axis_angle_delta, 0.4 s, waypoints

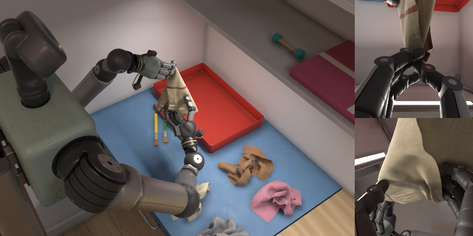R 581 134 241, 32 85 41, -39 51 -77, 79, tips 0 -49 145, 23 48 147, 0 48 147, -23 48 146. L 557 158 418, 84 1 -54, 1 100 3, 0, tips 0 8 144, 23 6 143, 0 -8 149, -23 4 144. Base. Camera -92 -763 1349, 41 55 -73, 81 -59 1

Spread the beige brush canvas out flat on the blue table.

right position: -0.2 0.1 -0.2; rotation: 1.00 0.02 -0.06 0.7; gripper: 7.0; thumb: 0.0 0.5 0.0; index: 0.0 -0.5 0.0; middle: 0.0 -0.5 0.0; ring: 0.0 -0.5 0.0
left position: 0.0 0.0 0.0; thumb: 0.0 -1.3 -0.7; index: 0.0 -0.1 0.0; middle: 0.0 1.5 -0.6; ring: 0.0 0.0 0.0
base: 0.0 0.0 0.0
